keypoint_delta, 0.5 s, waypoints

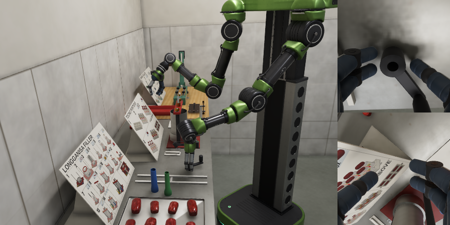R -116 514 1719, -24 97 -1, 75 19 63, 38, tips 0 -28 145, 12 27 147, -12 27 147. L 72 743 1194, 0 100 0, 25 0 97, 40, tips 0 29 145, 12 -28 147, -12 -28 146. Base. Camera 1567, -2 36 93, 100 5 0

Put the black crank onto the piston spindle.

R500500500504501504498499498t500500500i500500500m500500500 L500501500497500490503500510t500494500i500506500m500506500 B500500500
